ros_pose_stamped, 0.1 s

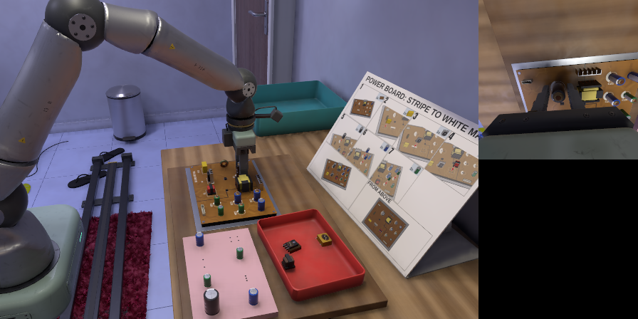R 556 139 50, 0 0 -100, 0 -100 0, 35. Base. Camera 381 -693 561, 17 85 -49, 98 -21 -1
pose: {position: {x: 0.5564, y: 0.1393, z: 0.0501}, orientation: {x: 1.000, y: 0.000, z: 0.001, w: 0.001}}
gripper: {position: 0.0354}
base: {forward: 0.0000, left: 0.0000, turn_left: 0.000}

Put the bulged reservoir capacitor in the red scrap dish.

pose: {position: {x: 0.5558, y: 0.1390, z: 0.0479}, orientation: {x: 1.000, y: 0.000, z: 0.001, w: 0.001}}
base: {forward: 0.0000, left: 0.0001, turn_left: 0.000}
